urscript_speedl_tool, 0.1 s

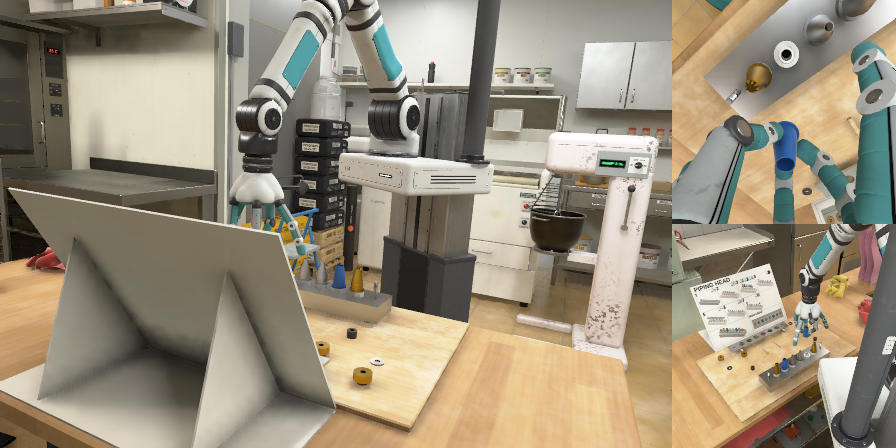R -150 234 925, -1 100 0, -45 0 -89, 19, tips 0 -15 147, 90 -29 145, 11 15 147, -11 15 146, -90 -29 145. Base. Camera 361, 1 19 98, 100 -6 0

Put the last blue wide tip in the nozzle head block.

speedl(in_tool([0.123, -0.159, 0.044, 0.00, 0.00, 0.00]), a=5)
rq_move(249)
set_thumb([0.000, 0.000, 0.000])
set_index([0.000, 0.000, 0.000])
set_middle([0.000, 0.000, 0.000])
set_ring([0.000, 0.000, 0.000])
set_little([0.000, 0.000, 0.000])
set_base([0.000, 0.000, 0.00])
